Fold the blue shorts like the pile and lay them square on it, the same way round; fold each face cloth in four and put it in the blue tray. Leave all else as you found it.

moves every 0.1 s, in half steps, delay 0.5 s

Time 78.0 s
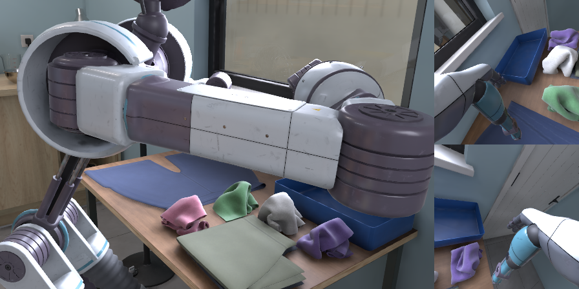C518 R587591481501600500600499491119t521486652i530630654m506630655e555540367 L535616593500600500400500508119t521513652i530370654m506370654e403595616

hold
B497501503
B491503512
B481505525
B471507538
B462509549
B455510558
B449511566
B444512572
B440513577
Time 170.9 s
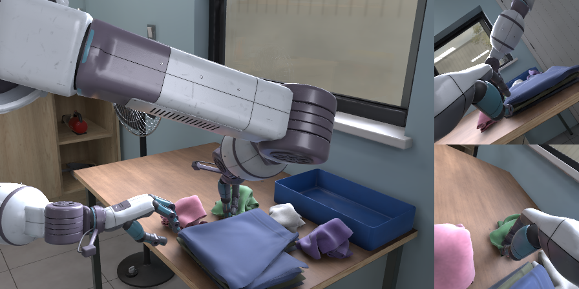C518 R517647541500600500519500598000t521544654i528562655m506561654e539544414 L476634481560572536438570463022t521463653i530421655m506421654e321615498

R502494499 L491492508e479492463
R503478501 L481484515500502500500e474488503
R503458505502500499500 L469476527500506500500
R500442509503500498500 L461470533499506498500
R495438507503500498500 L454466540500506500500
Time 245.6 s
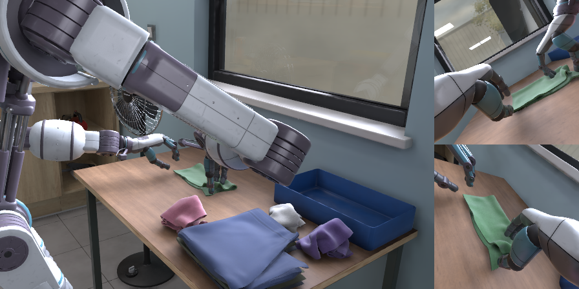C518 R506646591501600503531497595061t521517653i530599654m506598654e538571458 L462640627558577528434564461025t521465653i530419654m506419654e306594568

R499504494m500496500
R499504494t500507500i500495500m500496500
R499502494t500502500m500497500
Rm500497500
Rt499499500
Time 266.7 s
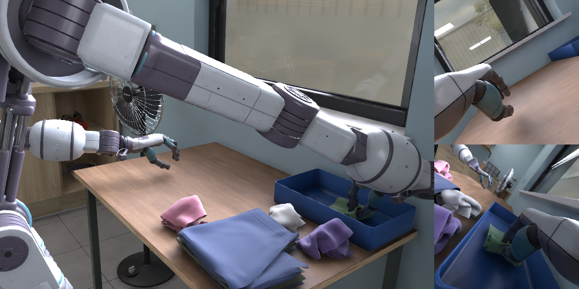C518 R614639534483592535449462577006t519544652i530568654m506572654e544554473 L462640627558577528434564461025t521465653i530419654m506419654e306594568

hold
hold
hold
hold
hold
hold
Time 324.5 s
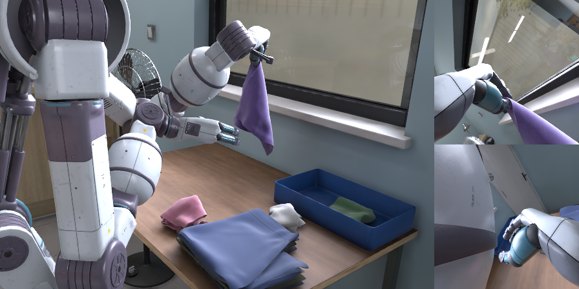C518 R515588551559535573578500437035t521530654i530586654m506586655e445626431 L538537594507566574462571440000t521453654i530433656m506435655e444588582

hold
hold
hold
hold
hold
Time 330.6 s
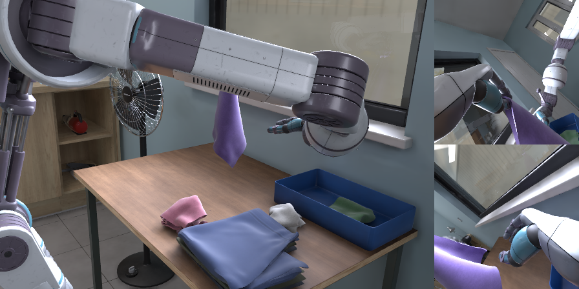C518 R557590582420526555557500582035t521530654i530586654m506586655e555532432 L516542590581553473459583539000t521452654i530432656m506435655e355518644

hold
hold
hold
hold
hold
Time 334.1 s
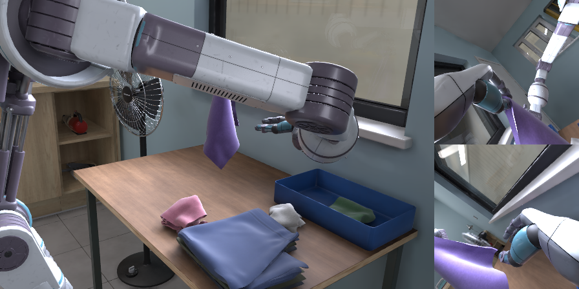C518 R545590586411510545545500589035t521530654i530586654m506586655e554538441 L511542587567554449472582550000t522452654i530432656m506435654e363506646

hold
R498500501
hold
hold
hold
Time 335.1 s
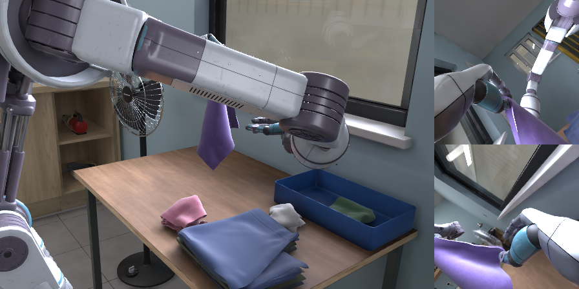C518 R538591588407500537537500593035t521530654i530586654m506586655e553544446 L508542585557554438482582555000t522452654i530432656m506435654e370502646

hold
hold
hold
hold
hold
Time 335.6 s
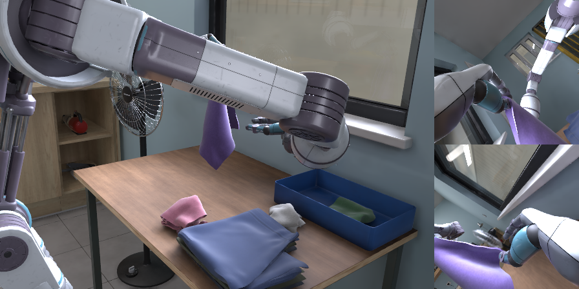C518 R538590588407500538538500593035t521530654i530586654m506586655e553544446 L508542585557554438482582555000t522452654i530432656m506435654e370502646

hold
hold
hold
hold
hold
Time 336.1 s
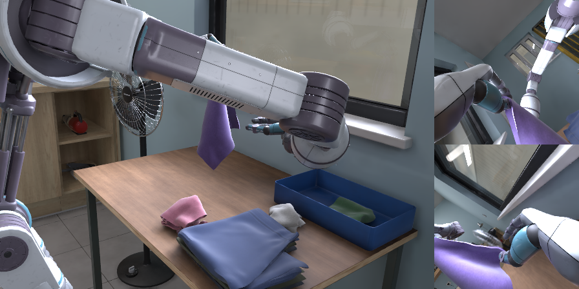C518 R538590588407500538538500593035t521530654i530586654m506586655e553544446 L508542585557554438482582555000t522452654i530432656m506435654e370502646

hold
hold
hold
hold
hold
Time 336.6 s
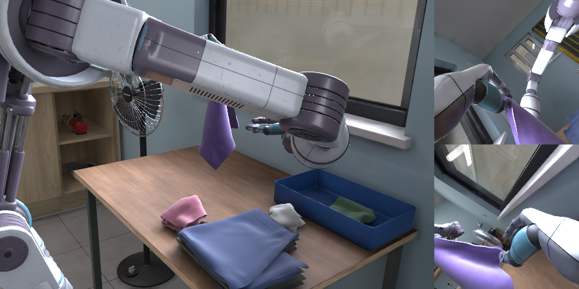C518 R538590588407500538538500593035t521530654i530586654m506586655e553544446 L508542585557554438482582555000t522452654i530432656m506435654e370502646

hold
hold
hold
hold
hold
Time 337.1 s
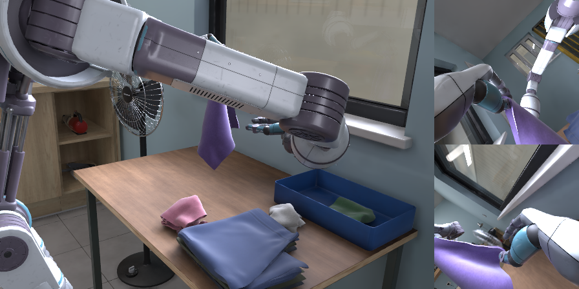C518 R538590588407500538538500593035t521530654i530586654m506586655e553544446 L508542585557554438482582555000t522452654i530432656m506435654e370502646

hold
hold
hold
hold
R493500504
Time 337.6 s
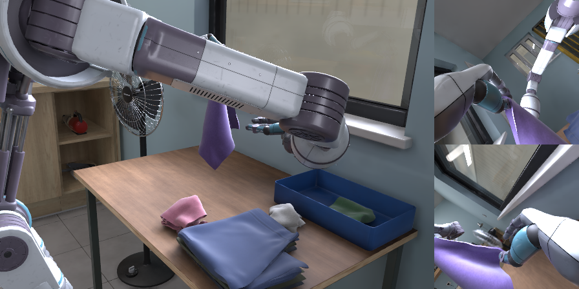C518 R538590588407500538538500593035t521530654i530586654m506586655e553544446 L508542585557554438482582555000t522452654i530432656m506435654e370502646

R486500508
R478500510
R473502513
R468502516
R466502517
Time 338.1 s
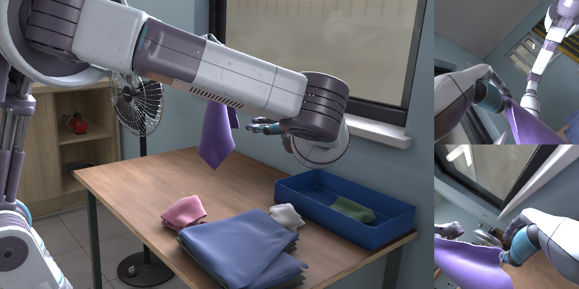C518 R538590588407500538538500593035t521530654i530586654m506586655e553544446 L508542585557554438482582555000t522452654i530432656m506435654e370502646

R466502517
R465502515
R469502515
R471502514
R476500511
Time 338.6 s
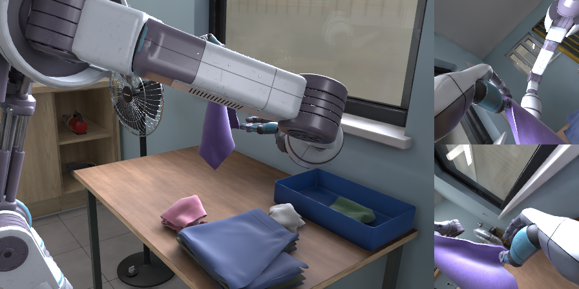C518 R532591591407500537537499593035t521530654i530586654m506586655e552545447 L508542585557554438482582555000t522452654i530432656m506435654e370502646

R483500510
R491500505
hold
hold
hold
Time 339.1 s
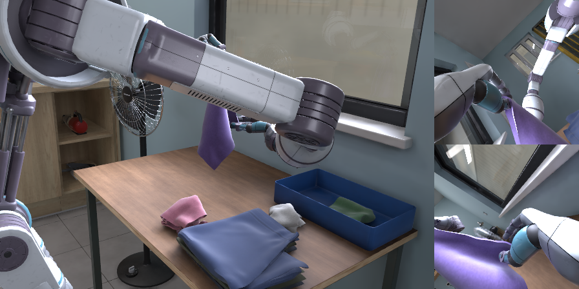C518 R524591595407500537537500593035t521530654i530586654m506586655e551547449 L508542585557554438482582555000t522452654i530432656m506435654e370502646

hold
hold
hold
hold
hold
hold
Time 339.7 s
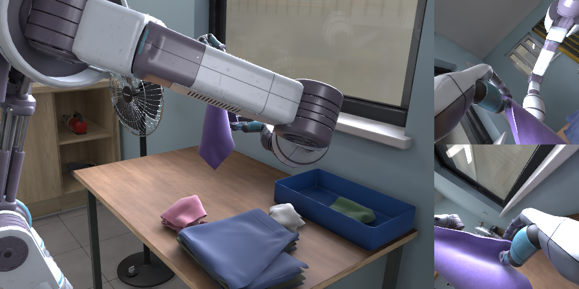C518 R521591596407500538538500593035t521530654i530586654m506586655e551548450 L508542585557554438482582555000t522452654i530432656m506435655e370502646

hold
hold
hold
hold
hold
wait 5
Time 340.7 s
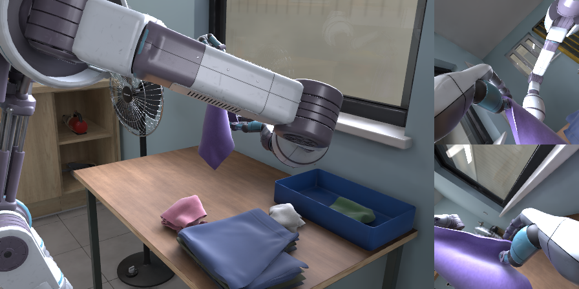C518 R521591596407500538538500593035t521530654i530586654m506586655e551548450 L508542585557554438482582555000t522452654i530432656m506435655e370502646

hold
hold
hold
hold
hold
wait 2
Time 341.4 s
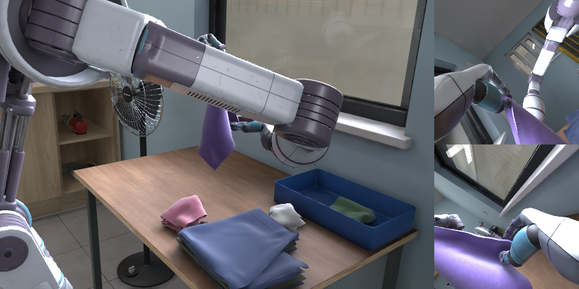C518 R521591596407500538538500593035t521530654i530586654m506586655e551548450 L508542585557554438482582555000t522452654i530432656m506435655e370502646

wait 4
Rt500504500i500499501m500497500
Rt500507500i500496501m500494500
Ri500495500m500494500
Rt500506500i500493500m500494500
Rt500505500i500493500m500494500
Rt500505500i500494500m500494500
Rt500505500i500493500m500494500
Rt500505500i500493500m500494500
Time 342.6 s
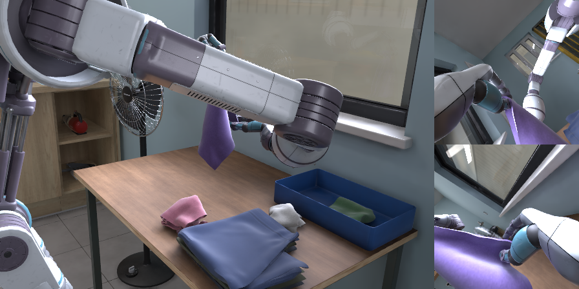C518 R521591596407500538538500593027t521535654i530584655m506581655e551548450 L508542585557554438482582555000t522452654i530432656m506435655e370502646

Rt500505499i500493499m500494499
Rt500505499i500492499m500494499
Rt500505500i500494500m500494500
Ri500494500m500495500
Rt500502500i500493499m500495500
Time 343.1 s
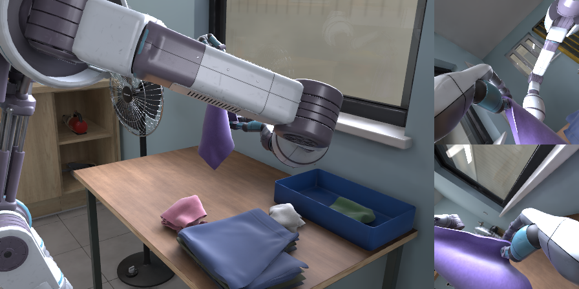C518 R521591596407500538538500593009t522543654i530573655m506572655e551548450 L508542585557554438482582555000t522452654i530432656m506435655e370502646

Rt500508498m500497499
Rt500514496i499490497m500496498
Rt501518494i499488495m501495497
hold
hold
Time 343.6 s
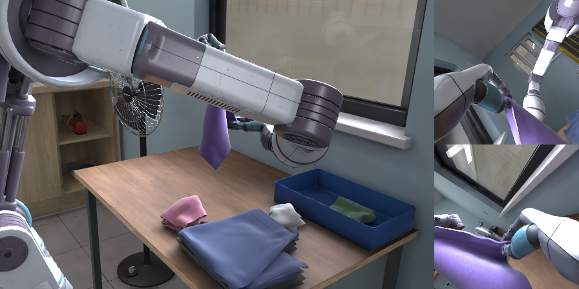C518 R521591596407500538538500593000t522545655i530566656m506564655e551548450 L508542585557554438482582555000t522452654i530432656m506435655e370502646

hold
hold
hold
hold
hold
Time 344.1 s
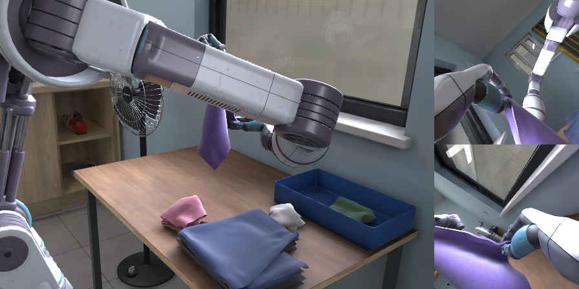C518 R521591596407500538538500593000t522546654i531566656m506563655e551548450 L508542585557554438482582555000t522452654i530432656m506435655e370502646

hold
hold
hold
hold
hold
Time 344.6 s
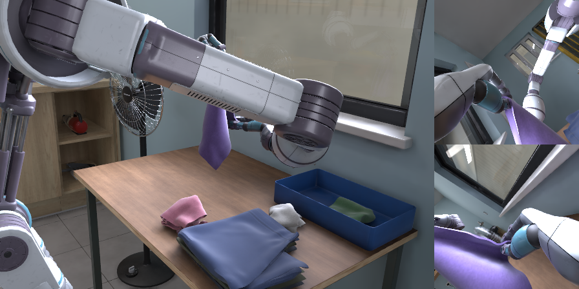C518 R521591596407500538538500593000t522546654i531566656m506563655e551548450 L508542585557554438482582555000t522452654i530432656m506435655e370502646

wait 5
R504500495496506498500 L498502505
R510502490495512496500 L495504512499498498500
R513502486496516493500 L493504516
R512504484495516491500 L494506517499498498500
R514502485494518490500 L495508519499496498500
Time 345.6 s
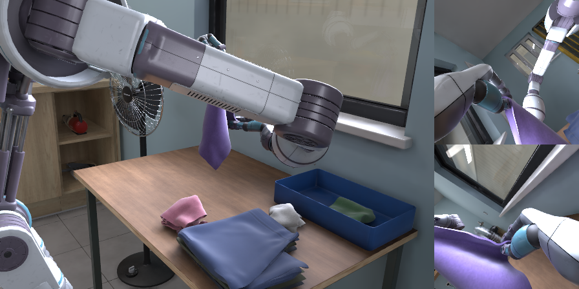C518 R521591596407500538538500593000t522546654i531566656m506563655e551548450 L508542585557554438482582555000t522452654i530432656m506435655e370502646

R516502484494518490500 L495512524
R515502482493518488500 L494514526500496500500
R517496481490518487500 L494514526499496498500
R517496481489520485500 L491514526499496498500
R515496482489518485500 L491518526499496498500
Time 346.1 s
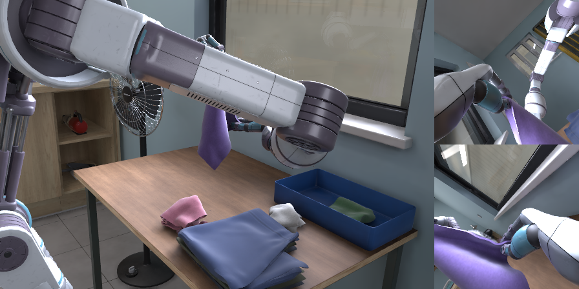C518 R524592594412505547547501588000t522546654i531566656m506563655e551547442 L507543588558554438482582554000t522452654i530432656m506435655e368504646

R514496480487516485500 L495520528501494497500
R517492481485516486500 L496522530501494497500
R516490484484516484500 L496524530500494500500
R516490484483514482500 L495526528500494500500
R514486488480510481500 L498526529499494498500
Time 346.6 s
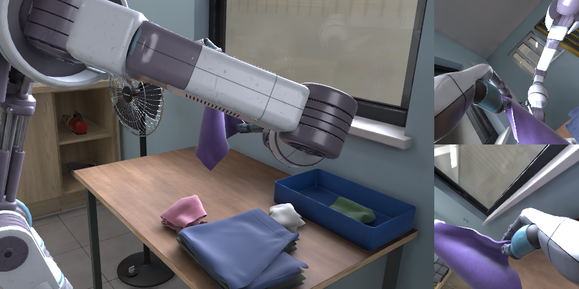C518 R529592590422519560561501579000t522547654i531566656m506563655e551547430 L505547595561552440481583553000t522452654i530432656m506435655e365506646

R514486488480508481500 L498528529499496498500e502508499
R512486489478506482500 L500530528501496497500e504506500
R512486489478506482500 L501530527501494497500
R510484490478504482500 L500534525499494498500
R509482492476502482500 L500532525499494498500
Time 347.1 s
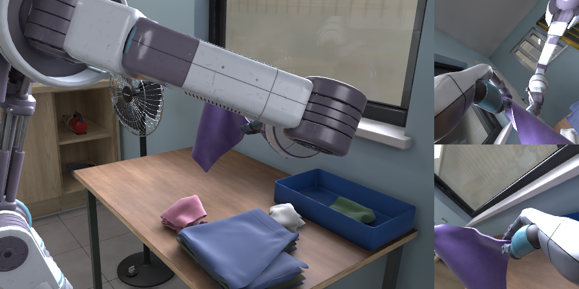C518 R533591586436537567572501569000t522547654i531566656m506563655e552541422 L504552602564551443479583552000t522452654i530432656m506435655e363509646

R510478494476500482500 L504530523501494497500
R507480496475498484500 L504534523499494498500
R507482496475496484500 L505534520499494498500
R506480499475494484500e497380559 L506532519
R504480500476494486500e490382563 L507530517502496499500
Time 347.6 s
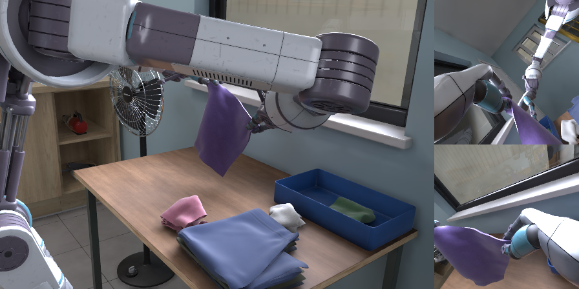C518 R537589582448558562577502564000t522547654i531566656m506563655e556522423 L504560610568550446479584550000t522452654i530432656m506435655e363512646

R505480502475494489500e487398558 L507532517502494499500
R505482502475494489500e486418552 L506530515499494498500
R502484503478494490500e486436545 L507530512499496498500
R502482503479492491500e487450537 L509524511499496498500
R502486503480492493500e490466531 L508522509
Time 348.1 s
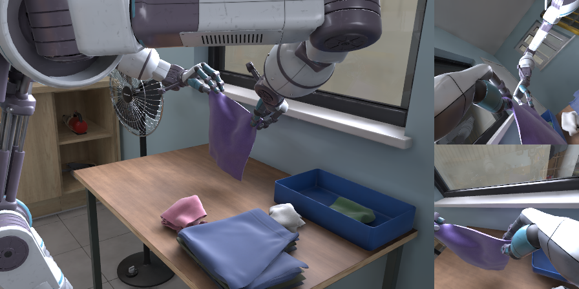C518 R540585580457577547576504564000t522547654i531566656m506563655e558496434 L505569616571548449478584549000t522452654i530432656m506435655e365517645

R499490503483494494500e492476527 L506524506500496500500
R500490504485494495500e493480525 L506518506
R500490504 L505508504
R498498501
hold
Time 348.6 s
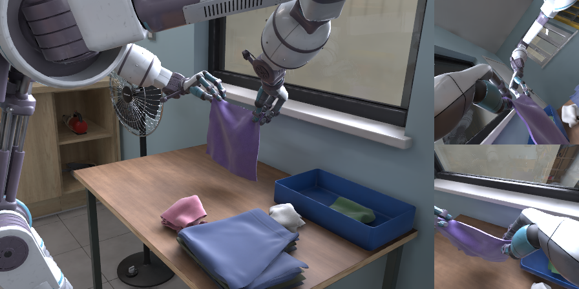C518 R541581580463588529574509567000t522547654i531566656m506563655e555477445 L508576619574547451478585548000t522452654i530432656m506435655e368521645

hold
hold
hold
hold
hold
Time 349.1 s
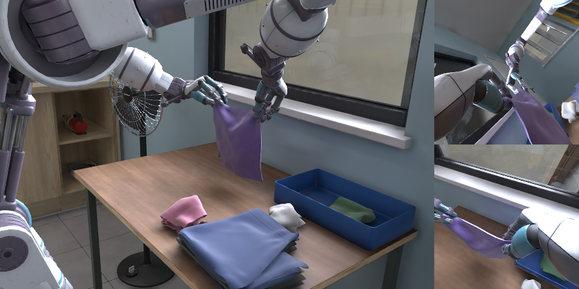C518 R541579580465592518571514569000t522547654i531566656m506563655e553473450 L509580621575547452477585547000t522452654i530432656m506435655e370523645

hold
hold
hold
hold
hold
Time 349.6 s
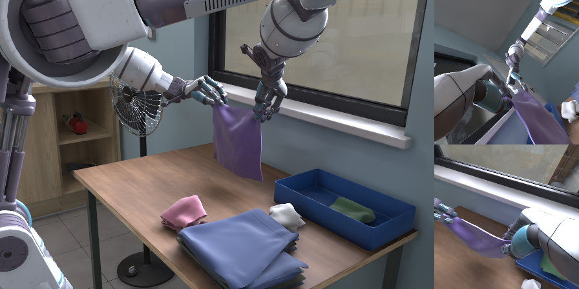C518 R541579580465592518571514569000t522547654i531566656m506563655e553473450 L509580621575547453477585547000t522452654i530432656m506435655e370523645

hold
hold
hold
hold
hold
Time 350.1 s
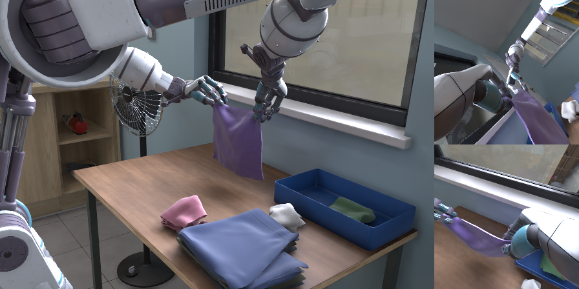C518 R541579580465592518571514569000t521547654i531566656m506563655e553473450 L509580621575547453477585547000t522452654i530432656m506435655e370523645

hold
hold
hold
hold
hold
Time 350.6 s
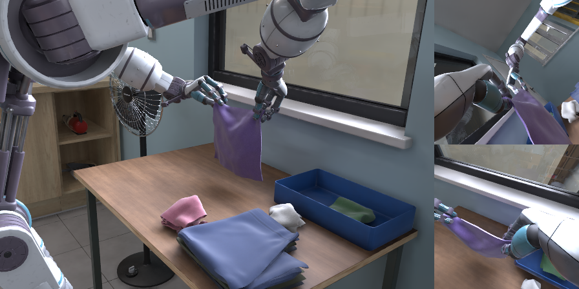C518 R541579580465592518571514569000t521547654i531566656m506563655e553473450 L509580621575547453477585547000t522452654i530432656m506435655e370523645

hold
hold
hold
hold
hold
